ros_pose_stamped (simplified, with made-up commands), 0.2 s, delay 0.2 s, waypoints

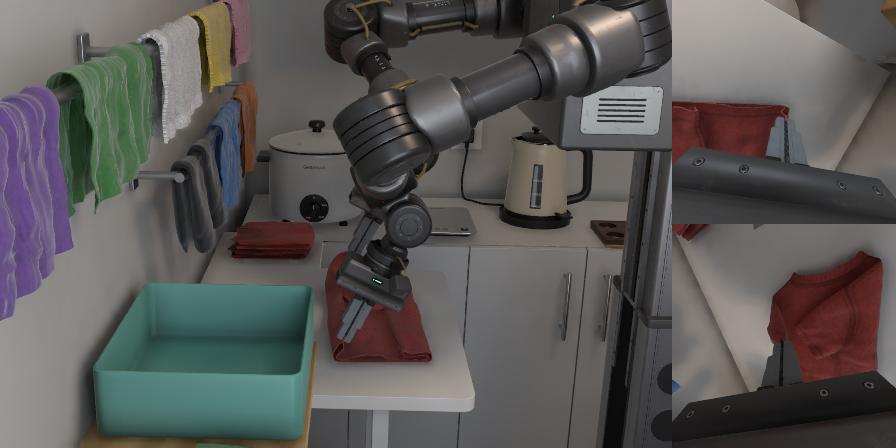R 428 -67 104, 46 2 -89, -89 -2 -46, 2. L 445 181 46, 43 2 -90, 90 2 43, 2. Base. Camera 455 1519 645, 1 -95 -30, -100 -1 1
right_pose: {position: {x: 0.4275, y: -0.0675, z: 0.1044}, orientation: {x: -0.694, y: 0.679, z: -0.164, w: 0.172}}
right_gripper: {position: 0.0018}
left_pose: {position: {x: 0.4452, y: 0.1813, z: 0.0460}, orientation: {x: 0.682, y: 0.696, z: 0.163, w: 0.152}}
left_gripper: {position: 0.0024}
base: {forward: 0.0000, left: 0.0000, turn_left: 0.000}

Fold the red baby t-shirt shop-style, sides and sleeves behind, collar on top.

right_pose: {position: {x: 0.3875, y: -0.0679, z: 0.0744}, orientation: {x: -0.688, y: 0.672, z: -0.189, w: 0.195}}
right_gripper: {position: 0.0000}
left_pose: {position: {x: 0.4292, y: 0.1811, z: 0.0360}, orientation: {x: 0.671, y: 0.685, z: 0.207, w: 0.193}}
left_gripper: {position: 0.0000}
base: {forward: 0.0002, left: 0.0000, turn_left: 0.000}
